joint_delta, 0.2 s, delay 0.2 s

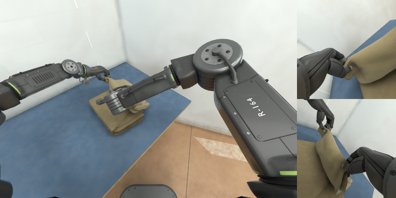R joints 102 -4 -116 98 47 -81 125, 515 110 152, 28 6 -96, 95 -15 27, 0, tips 17 42 102, 13 56 105, 3 51 105, -10 45 101, -23 49 92. L joints 85 52 -98 74 124 -29 -42, 661 245 152, 23 -20 -95, -71 64 -31, 1, tips 19 -36 102, 18 -52 106, 5 -47 105, -11 -44 103, -23 -70 92. Torso joints 694. Base. Head 0 49. Camera 133 2 581, 66 0 -75, 0 -100 0

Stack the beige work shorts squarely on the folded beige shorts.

R449462498487473496548501t504532474i503475489m501489495r501499499l500500500 L463546506527499496471499t501467476i498527487m499511494r500500500l500500500 B500500500
